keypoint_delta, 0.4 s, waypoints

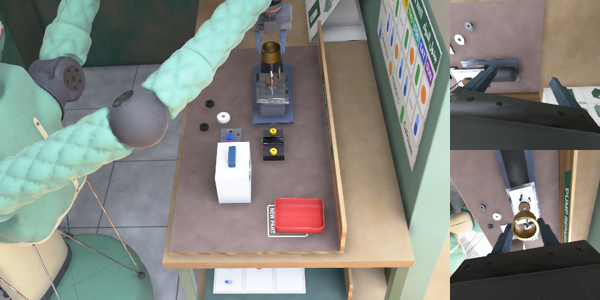R 41 889 1188, 0 100 0, 100 0 -5, 51. L -32 888 1423, 0 100 0, 31 0 95, 110. Camera 1125, -7 73 68, 100 9 0

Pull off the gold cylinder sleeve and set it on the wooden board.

R509514415509500500490500501 L500500499501500500501500500
